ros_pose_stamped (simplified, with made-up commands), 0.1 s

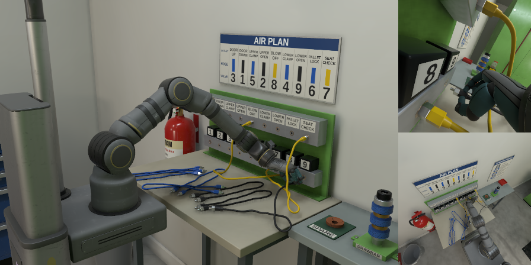R 603 -217 904, 40 -30 -86, -7 -95 29, 3, tips 14 27 90, 15 47 92, 5 39 52. Base. Camera -359 -955 1426, 58 76 -28, 80 -60 0
pose: {position: {x: 0.6025, y: -0.2166, z: 0.9044}, orientation: {x: 0.966, y: -0.003, z: 0.210, w: 0.153}}
gripper: {position: 0.0027}
thumb: {thumb_x: 0.0142, thumb_y: 0.0274, thumb_z: 0.0905}
index: {index_x: 0.0154, index_y: 0.0469, index_z: 0.0917}
middle: {middle_x: 0.0050, middle_y: 0.0385, middle_z: 0.0522}
base: {forward: 0.0000, left: 0.0000, turn_left: 0.000}

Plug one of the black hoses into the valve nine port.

pose: {position: {x: 0.6086, y: -0.2177, z: 0.9083}, orientation: {x: 0.960, y: -0.001, z: 0.232, w: 0.155}}
gripper: {position: 0.0000}
thumb: {thumb_x: 0.0163, thumb_y: 0.0417, thumb_z: 0.0834}
index: {index_x: 0.0184, index_y: 0.0342, index_z: 0.0844}
middle: {middle_x: 0.0050, middle_y: 0.0385, middle_z: 0.0524}
